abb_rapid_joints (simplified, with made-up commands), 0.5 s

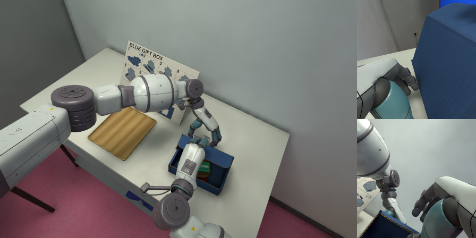R joints 48 37 -69 130 -29 -78 74, 611 -3 239, 70 6 -71, 70 7 71, 37, tips 21 29 153, 31 86 154, 5 85 154. L joints 80 22 -83 54 116 -69 -53, 754 28 75, -33 -4 -94, -17 98 2, 80, tips 22 -7 153, 31 -107 155, 6 -108 155. Torso joints 552. Camera 264 -98 883, 53 28 -80, 54 -84 7
T_ROB_R: MoveAbsJ [48.4,36.6,-69.2,129.8,-29.0,-77.5,73.8], v10, fine, tool0;
T_ROB_R: g_MoveTo 36.6;
T_ROB_R: Set_thumb [21.0,28.6,152.7];
T_ROB_R: Set_index [30.6,86.5,154.1];
T_ROB_R: Set_middle [5.4,84.7,154.1];
T_ROB_L: MoveAbsJ [79.7,21.7,-83.3,53.7,115.9,-68.8,-53.3], v10, fine, tool0;
T_ROB_L: g_MoveTo 79.6;
T_ROB_L: Set_thumb [22.3,-7.5,153.1];
T_ROB_L: Set_index [31.2,-107.2,154.6];
T_ROB_L: Set_middle [5.6,-107.7,154.8];
Set_torso [552.1];

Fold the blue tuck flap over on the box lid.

T_ROB_R: MoveAbsJ [58.6,32.4,-60.4,128.9,7.0,-91.0,62.8], v100, fine, tool0;
T_ROB_R: g_MoveTo 51.3;
T_ROB_R: Set_thumb [21.0,22.2,153.7];
T_ROB_R: Set_index [29.6,93.5,154.1];
T_ROB_R: Set_middle [5.4,93.0,154.1];
T_ROB_L: MoveAbsJ [79.5,21.6,-83.3,53.5,116.0,-68.9,-53.5], v10, fine, tool0;
T_ROB_L: g_MoveTo 80.1;
T_ROB_L: Set_thumb [22.0,-7.4,153.1];
T_ROB_L: Set_index [30.0,-108.2,154.8];
T_ROB_L: Set_middle [5.6,-107.9,154.9];
